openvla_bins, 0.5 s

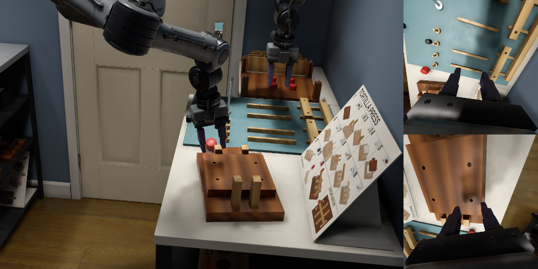R 31 29 1392, 10 87 47, -97 19 -14, 46. L 250 -171 1623, -5 89 45, 100 5 3, 46. Base. Camera 759, 5 -89 -45

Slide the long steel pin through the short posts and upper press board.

128 128 128 128 128 128 125 128 128 128 128 128 128 125 71 181 176
